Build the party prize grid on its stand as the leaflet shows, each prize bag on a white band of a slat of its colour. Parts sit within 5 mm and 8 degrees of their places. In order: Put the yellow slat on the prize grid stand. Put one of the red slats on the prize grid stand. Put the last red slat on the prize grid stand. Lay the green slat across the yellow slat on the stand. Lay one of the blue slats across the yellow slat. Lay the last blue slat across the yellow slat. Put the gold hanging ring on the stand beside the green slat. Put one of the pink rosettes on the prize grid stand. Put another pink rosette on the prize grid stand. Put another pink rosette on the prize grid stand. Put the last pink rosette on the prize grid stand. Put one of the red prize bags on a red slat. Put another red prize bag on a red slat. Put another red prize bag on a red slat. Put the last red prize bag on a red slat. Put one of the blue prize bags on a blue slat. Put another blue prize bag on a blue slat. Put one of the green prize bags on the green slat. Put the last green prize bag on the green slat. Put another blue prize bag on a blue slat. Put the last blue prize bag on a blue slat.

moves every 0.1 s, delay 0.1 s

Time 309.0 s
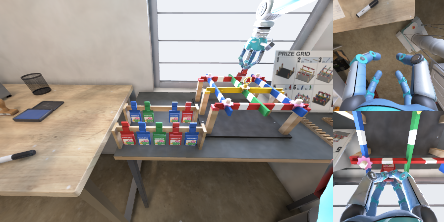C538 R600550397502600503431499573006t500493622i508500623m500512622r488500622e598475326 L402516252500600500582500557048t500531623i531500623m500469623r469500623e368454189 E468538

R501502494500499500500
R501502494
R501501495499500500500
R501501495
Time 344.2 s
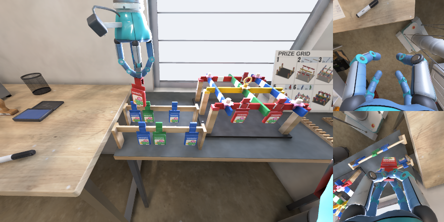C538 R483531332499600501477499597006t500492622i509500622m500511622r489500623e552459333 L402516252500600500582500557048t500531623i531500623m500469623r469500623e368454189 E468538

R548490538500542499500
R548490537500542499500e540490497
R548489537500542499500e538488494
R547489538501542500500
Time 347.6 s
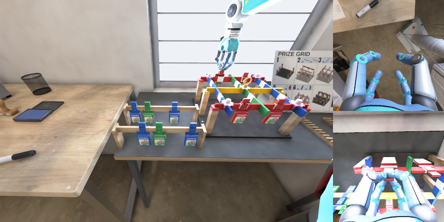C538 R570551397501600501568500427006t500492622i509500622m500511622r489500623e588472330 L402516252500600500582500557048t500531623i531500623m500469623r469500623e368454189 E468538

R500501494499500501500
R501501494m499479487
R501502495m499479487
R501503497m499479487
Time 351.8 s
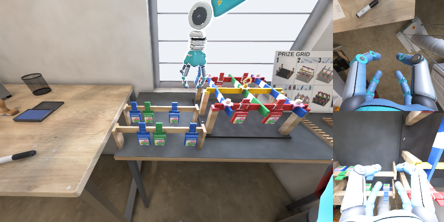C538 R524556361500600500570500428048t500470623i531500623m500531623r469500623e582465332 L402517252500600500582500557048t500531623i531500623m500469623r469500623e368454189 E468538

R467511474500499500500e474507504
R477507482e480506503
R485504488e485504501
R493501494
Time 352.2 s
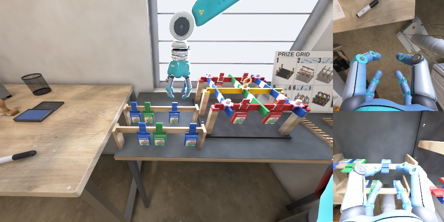C538 R511561352500600500570500429048t500470623i531500623m500531623r469500623e570468334 L402517252500600500582500557048t500531623i531500623m500469623r469500623e368454189 E468538

R498500497
hold
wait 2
R500501499t500504500i495500500m500495500r504500500
R500504499
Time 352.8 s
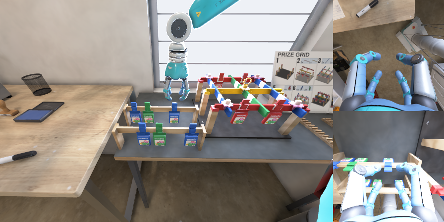C538 R509562351500600500570500429048t500470623i531500623m500531623r469500623e568468334 L402517252500600500582500557048t500531623i531500623m500469623r469500623e368454189 E468538

R500508498499501500500t500504500i495500500m500495500r504500500
R500510498t500504500i495500500m500495500r504500500
R500510499t500504500i495500500m500495500r504500500
R500510499t500504500i495500500m500495500r504500500
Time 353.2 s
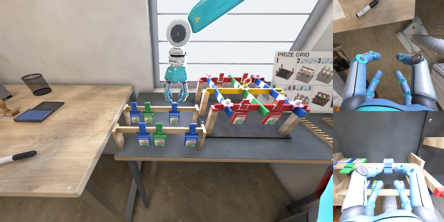C538 R509565350500600499570499428037t500474623i525500623m500525623r473500623e567471334 L402517252500600500582500557048t500531623i531500623m500469623r469500623e368454189 E468538

R500510499t500504500i495500500m500495500r504500500
R500508499t500504500i495500500m500495500r504500500
R500505500t500504500i495500500m500495500r505500500
R501503500t500504500i495500500m500494500r505500500
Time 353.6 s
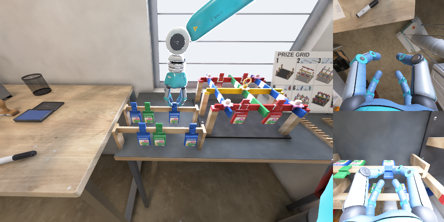C538 R509570350500600499570499428027t500480623i520500623m500520623r478500623e566474334 L402517252500600500582500557048t500531623i531500623m500469623r469500623e368454189 E468538

R501501499t500504500i495500500m500494500r505500500
Rt500504500i495500500m500494500r505500500
Rt500504500i495500500m500494500r505500500
Rt500504500i495500500m500494499r505500500
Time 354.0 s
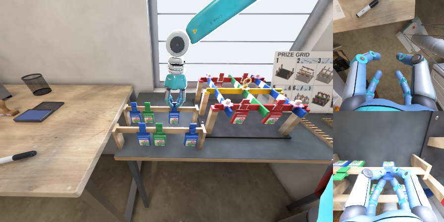C538 R509571350500600499570500428015t500484623i514500623m500513624r484500623e566475334 L402517252500600500582500557048t500531623i531500623m500469623r469500623e368454189 E468538

Rt500504500i499500500m500499499r505500500
Rt500505500r505500500
Rt500501500i497500499m500497499r502500500
Rt500505497i488500494m500487494r509500495
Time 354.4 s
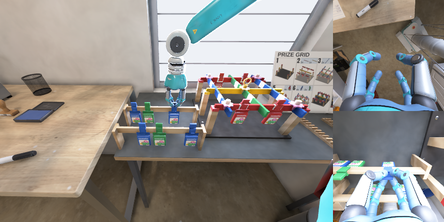C538 R509571350500600499570500428010t500489624i513500624m500512624r488500624e566475334 L402517252500600500582500557048t500531623i531500623m500469623r469500623e368454189 E468538

Rt500511493i480500488m500479488r517500489
Rt500515490i476500484m500476484r522500485
R500498500
R500493499r520500487
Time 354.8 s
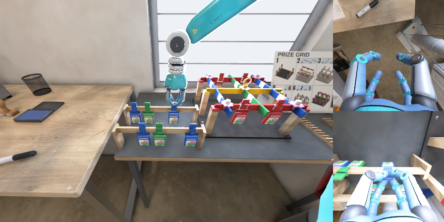C538 R509571350500600499570500428006t500490622i510500623m500509623r490500622e566475334 L402517252500600500582500557048t500531623i531500623m500469623r469500623e368454189 E468538

R500487499t500513492
R501484499
R500483499
R500478497
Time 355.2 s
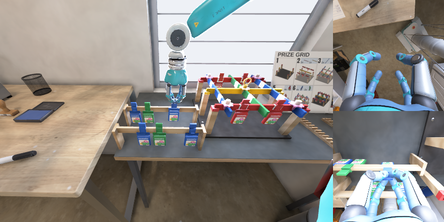C538 R509566350500600499570500428006t500490622i510500623m500509623r490500622e567472334 L402517252500600500582500557048t500531623i531500623m500469623r469500623e368454189 E468538

R501471495
R503461494500498500500
R510455495500496500500
R526458501500490500500
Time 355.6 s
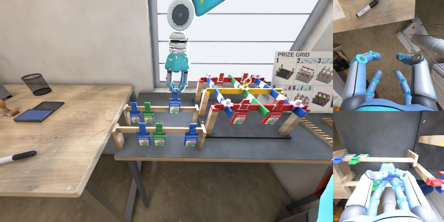C538 R510552348500600500571500429006t500490622i510500623m500509623r490500622e571465334 L402517252500600500582500557048t500531623i531500623m500469623r469500623e368454189 E468538

R541465509500484500500
R548469514500481500500e543480485
R550470514500480500500
R549469514500479500500
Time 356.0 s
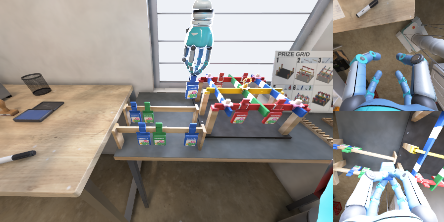C538 R527537353500600500585500448006t500490622i510500623m500509623r490500622e587454329 L402517252500600500582500557048t500531623i531500623m500469623r469500623e368454189 E468538

R549470514500479500500
R550472515500479500500
R552475515500479500500
R553478516500479500500
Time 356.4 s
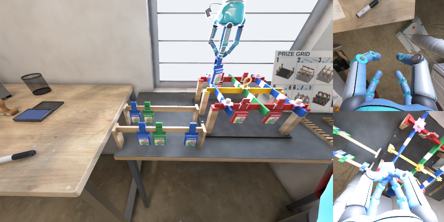C538 R549525359501600499597499476006t500490622i510500623m500509623r490500622e604450320 L402516252500600500582500557048t500531623i531500623m500469623r469500623e368454189 E468538

R554483516500478500500
R555487516501477500500
R555491516501477500500
R556497516500477500500
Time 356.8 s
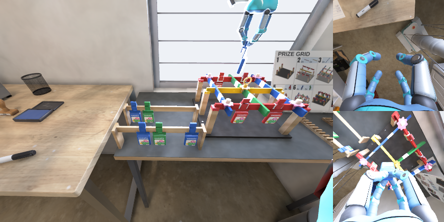C538 R573518366501600500600499509006t500490622i510500623m500509623r490500622e615449310 L402516252500600500582500557048t500531623i531500623m500469623r469500623e368454189 E468538

R556501517500476500500
R557504518500476499500i478501486m501478485r519501487
R556507517501477499500i478501486m501478485r519501487
R553514516501478500500i478501486m501478485r519501487e499503502
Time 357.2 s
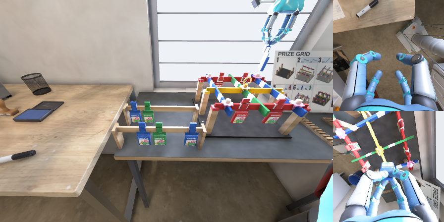C538 R598519373502600499591499542006t500490622i510500623m500509623r490500622e620450306 L402516252500600500582500557048t500531623i531500623m500469623r469500623e368454189 E468538

R549522515500480500500i478501486m501478485r519501488
R539534513500483500500i478501486m501478485r519501488
R529545508501488499500i478501486m502478485r519501488
R517546504501493499500i478501486m502478485r519501488
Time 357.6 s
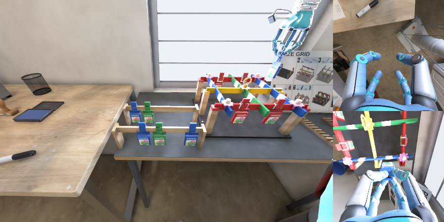C538 R617532379502600499576500565006t500490622i510500623m500509623r490500622e618453309 L402516252500600500582500557048t500531623i531500623m500469623r469500623e368454189 E468538

R507540501i478501486m502477485r519501488
R502529500i478501486m502477485r519501488
R500518500i478501486m502477485r519501488
R500509500i478501486m502478485r519501488
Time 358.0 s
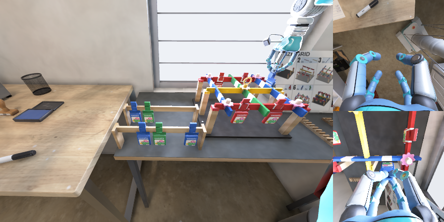C538 R620548379503600499573499568006t500490622i510500623m500509623r490500622e615461314 L402516252500600500582500557048t500531623i531500623m500469623r469500623e368454189 E468538

Ri478501486m502477485r519501488
Ri478501486m502477485r519501488
Ri478501486m502477485r519501488
R500499499i478501486m502477485r519501488
Ri478501486m502477485r519501488
Ri478501486m502477485r519501488
Ri478501486m502477485r519501488
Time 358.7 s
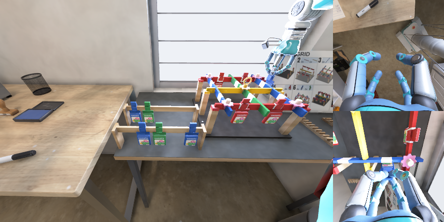C538 R620550379503600499573499568006t500490622i510500623m500509623r490500622e614463315 L402516252500600500582500557048t500531623i531500623m500469623r469500623e368454189 E468538

Rt501513492i478501486m502477485r519501488
R498499499501499501500t501513492i478501486m502477485r519501488
R496500499t501513492i478502486m502477485r519502488
R495501498501500502500t501513492i478502486m502477485r519502488
R495501498501500502500t501513492i478502486m502477485r519502488
R495500498501500502500t501513492i478502486m502477485r519502488
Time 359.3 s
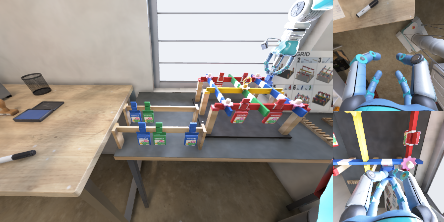C538 R618550379501600500573499568006t500490622i510500623m500509623r490500622e615462314 L402516252500600500582500557048t500531623i531500623m500469623r469500623e368454189 E468538

R495500499502500501500t501513492i478502486m502477485r519502488
R496501499502500501500t501513492i478502486m503477485r519502488
R496501498501499502500t501513492i478502486m503477485r519502488
R495501498501499502500t501513492i478502486m503477485r519502488
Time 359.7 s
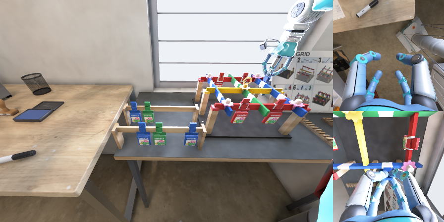C538 R616551379499600503573499569006t500490622i510500623m500509623r490500622e616462314 L402516252500600500582500557048t500531623i531500623m500469623r469500623e368454189 E468538

R496502498t501513492i478502486m503477485r519502488
R498504499t501513492i478502486m503477485r519502488
R499505500t501513492i478502486m503477485r519502488
R500505500t501513492i478502486m503477485r519502488
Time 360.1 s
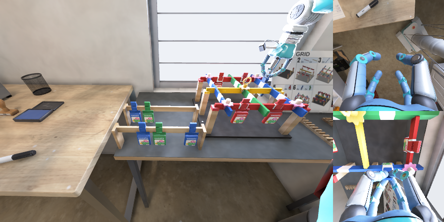C538 R615553378497600504572499569006t500490622i510500623m500509623r490500622e616462313 L402516252500600500582500557048t500531623i531500623m500469623r469500623e368454189 E468538

R500504499t501513492i478502486m503477485r519502488
R500504499t501513492i478502486m503477485r519502488
R501504499t501513492i478502486m503477485r519502488
R501504500t501513492i478502486m503477485r519502488
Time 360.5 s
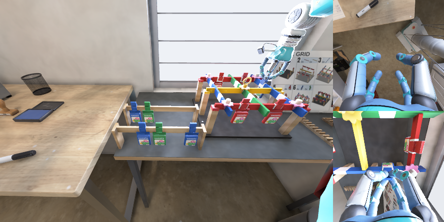C538 R615555378497600503572500569006t500490622i510500623m500509623r490500622e615464314 L402516252500600500582500557048t500531623i531500623m500469623r469500623e368454189 E468538

R501505500t501513492i478502486m503477484r519502488
R501504499t501513492i478502486m503477484r519502488
R501502499t501513492i478502486m503477484r519502488
R500499499t501513492i478502486m503477484r519502488
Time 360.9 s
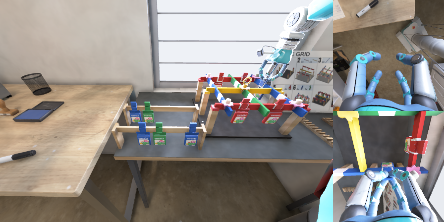C538 R615557378497600504572500569006t500490622i510500623m500509623r490500622e615465315 L402516252500600500582500557048t500531623i531500623m500469623r469500623e368454189 E468538

Rt501513492i478502486m503477484r518502488
Rt501513492i478502486m503477484r519502488
Rt501513492i478502486m503477484r518502488
Rt501513492i478502486m503477484r518502488
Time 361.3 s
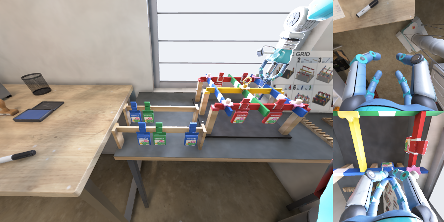C538 R615557378497600504572500569006t500490622i510500623m500509623r490500622e615465315 L402516252500600500582500557048t500531623i531500623m500469623r469500623e368454189 E468538

R501499500t501513492i478502486m503477484r518502488
Rt500507496i487501493m502487492r511501494
R500500499t500501500i499500500m500499500r501500500
R500500499t500499500i501500500m500501500r499500500
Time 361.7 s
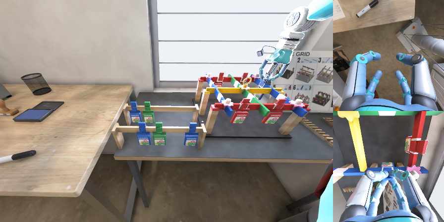C538 R615557378497600503572500569006t500490622i510500623m500509623r490500622e615465315 L402516252500600500582500557048t500531623i531500623m500469623r469500623e368454189 E468538

Rt500498500i502500500m500502500r498500500
R501499500t500497499i503500499m500503499r497500499
Rt500493500i508500500m500509500r493500500
Rt500489500i511500499m500512499r489500500
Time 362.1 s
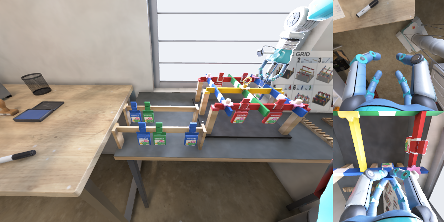C538 R615557378497600503572500569011t500487622i513500623m500512623r488500622e615465315 L402516252500600500582500557048t500531623i531500623m500469623r469500623e368454189 E468538

Rt500492501i508500500m500509500r491500501
R500499499t500497501i504500500m500505500r495500501
Rm500501501
hold
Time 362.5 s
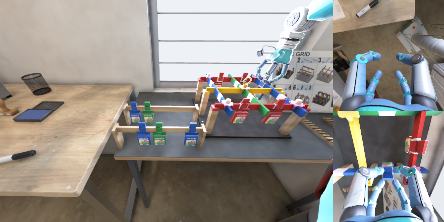C538 R615557378497600504572500569031t500478623i522500623m500522623r478500623e615465315 L402516252500600500582500557048t500531623i531500623m500469623r469500623e368454189 E468538

hold
R500490500t500492500i508500500m500507500r493500500
R500480500t500491500i509500500m500509500r491500500
R500469499
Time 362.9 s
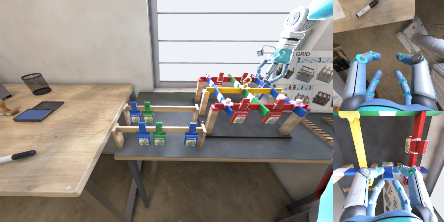C538 R615556378497600503572500569033t500477623i523500623m500523623r477500623e615464314 L402516252500600500582500557048t500531623i531500623m500469623r469500623e368454189 E468538

R499460498
R492455493500504500500
R482458487499509500500
R468476478499516501500
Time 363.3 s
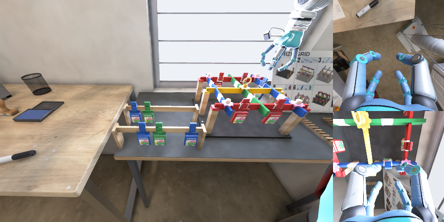C538 R614540377497600504574499567048t500470623i531500623m500531624r469500623e619456309 L402516252500600500582500557048t500531623i531500623m500469623r469500623e368454189 E468538

R457496471498521501500
R452505468498524500500
R451507467498525500500
R451507466498525500500
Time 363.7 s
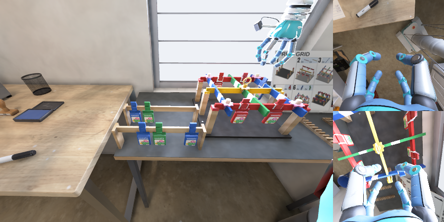C538 R596536367498600503590500544048t500469623i531500623m500531624r469500623e623452303 L402516252500600500582500557048t500531623i531500623m500469623r469500623e368454189 E468538

R451507467498524500500
R452507468499524500500
R452507468499525500500e488501514
R452507467498525500500
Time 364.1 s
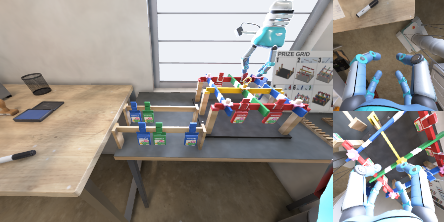C538 R575539353499600503600501510048t500469623i531500623m500531624r469500623e621452305 L402516252500600500582500557048t500531623i531500623m500469623r469500623e368454189 E468538

R452507468498525500500
R453508468498525500500
R452507468499524500500
R452506467499524500500e467508526
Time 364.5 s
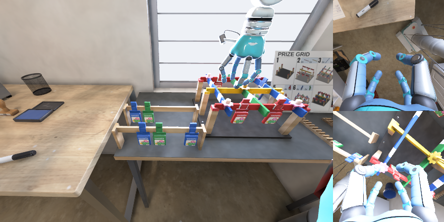C538 R554543339500600502596501473048t500469623i531500623m500531624r469500623e613454314 L402517252500600500582500557048t500531623i531500623m500469623r469500623e368454189 E468538

R453507468499525499500e461509527
R454509469499525499500e457513526
R456513471499523499500e455516524
R468522478499517500500
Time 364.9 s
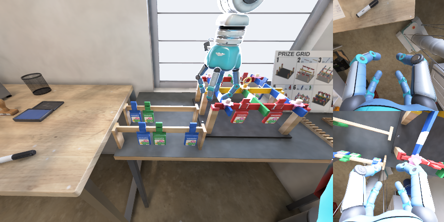C538 R532547326500600501581500441048t500469623i531500623m500531624r469500623e597459326 L402516252500600500582500557048t500531623i531500623m500469623r469500623e368454189 E468538

R481529487500510500500
R493526494500505500500
R498517498
R500509500
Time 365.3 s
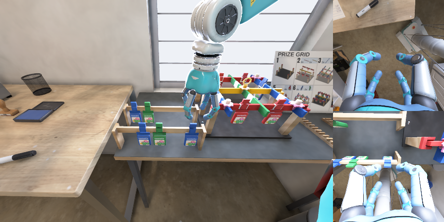C538 R522558319501600500570500428048t500469623i531500623m500531624r469500623e584468331 L402517252500600500582500557048t500531623i531500623m500469623r469500623e368454189 E468538

hold
hold
R501499499
hold
hold
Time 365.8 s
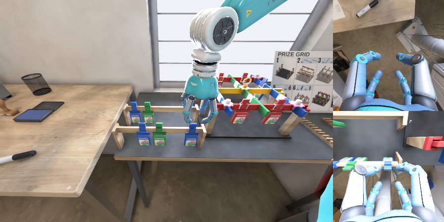C538 R522561319501600500570500428048t500469623i531500623m500531624r469500623e583470332 L402517252500600500582500557048t500531623i531500623m500469623r469500623e368454189 E468538

hold
R500501500t500506500i496500500m500494500r505500500
R500504501
R500508500t500506500i496500500m500494500r505500500
R500510500500500501500t500506500i496500500m500494500r505500500
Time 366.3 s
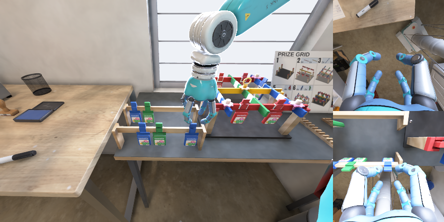C538 R522563320501600500570500428039t500475623i528500623m500527624r473500623e583471332 L402517252500600500582500557048t500531623i531500623m500469623r469500623e368454189 E468538

R500511500t500505500i496500500m500494500r505500500
R500511500t500506500i496500500m500494500r505500500
R500510500t500506500i496500501m500494500r505500500
R500508500t500506500i496500500m500494499r505500500
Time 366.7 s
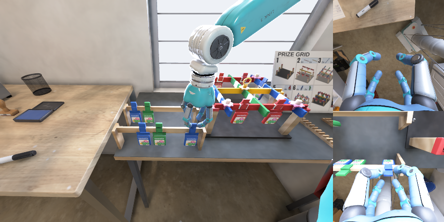C538 R522568320500600500570500428025t500481623i524500623m500520624r478500623e582474332 L402517252500600500582500557048t500531623i531500623m500469623r469500623e368454189 E468538

R500506499t500506500i495500500m500494500r505500500
R501504499t500506500i494500500m500494500r505500500
Rt500506500i495500500m500495500r505500500
Rt500506500i494500500m500494500r506500500
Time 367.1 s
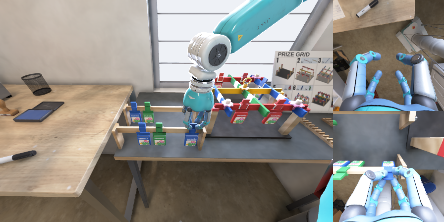C538 R522571320500600500570500428012t500489624i518500623m500514624r484500623e582477332 L402517252500600500582500557048t500531623i531500623m500469623r469500623e368454189 E468538

R500499500t500500499i494500499m500499499r506500499
Ri494500500m500499499r506500500
Ri495500500r501500500
Ri497500500r500500499
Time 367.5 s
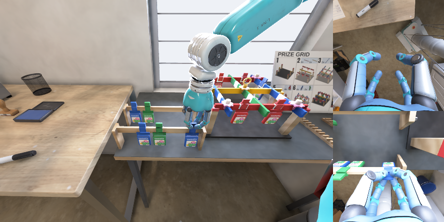C538 R522571320500600500570500428011t500489623i512500624m500513624r488500624e582477332 L402517252500600500582500557048t500531623i531500623m500469623r469500623e368454189 E468538

Rt500507497i492500495m500490495r510500494
Rt500513493i485500490m500482490r519500489
Rt500517491i479500486m500476485r524500485
Rt500515491i481500487m500478486
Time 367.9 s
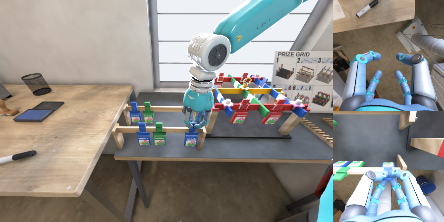C538 R522571320500600500570500428007t500491623i510500622m500511623r489500623e582477332 L402517252500600500582500557048t500531623i531500623m500469623r469500623e368454189 E468538

R500498499
R500493499
R500487499
R501484499
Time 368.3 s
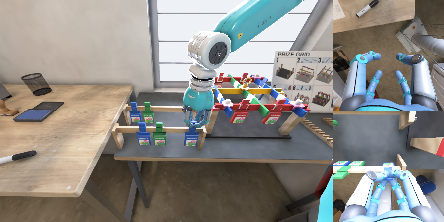C538 R522569320500600500570500428006t500491623i510500622m500510623r490500622e582476332 L402517252500600500582500557048t500531623i531500623m500469623r469500623e368454189 E468538

R501483499e503488500
R500478497e502484500
R500471494
R501461493
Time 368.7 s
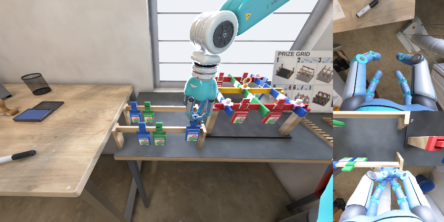C538 R522561319500600500570500428006t500491623i510500622m500510623r490500622e583471332 L402517252500600500582500557048t500531623i531500623m500469623r469500623e368454189 E468538

R503452493500499500500
R510447498500496500500
R519449504500491500500
R534460510500484500500
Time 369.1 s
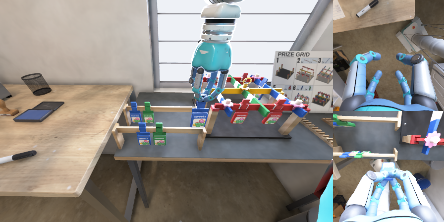C538 R525540318499600501572501431006t500491623i510500622m500510623r490500622e590460329 L402517252500600500582500557048t500531623i531500623m500469623r469500623e368454189 E468538

R546471514500478499500
R552479517500476499500
R553482517500475500500
R554482517500474500500
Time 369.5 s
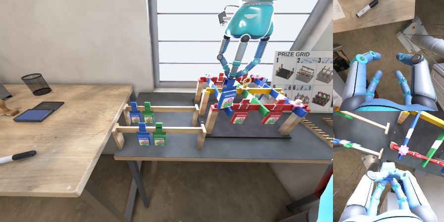C538 R544529324500600500590500457006t500491623i510500622m500510622r490500622e610451316 L402517252500600500582500557048t500531623i531500623m500469623r469500623e368454189 E468538

R554482518500474500500
R553482518500474500500
R554482518500474499500
R554482518501474499500e520499463
